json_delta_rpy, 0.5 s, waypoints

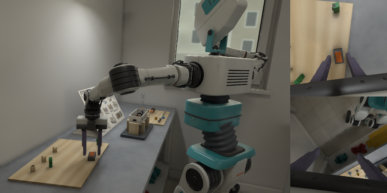R 319 -320 309, 0 0 -100, 0 100 0, 128. L 266 540 42, 0 0 -100, -47 -88 0, 52. Base. Camera -560 859 486, 79 -57 -20, -58 -82 6

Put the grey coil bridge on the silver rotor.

{"right": {"position": {"x": -0.1, "y": -0.1, "z": 0.0}}, "left": {"position": {"x": -0.2, "y": -0.2, "z": -5.2}, "rotation": {"roll": 0.0, "pitch": -0.1, "yaw": 0.0}, "grip": 0.09}}
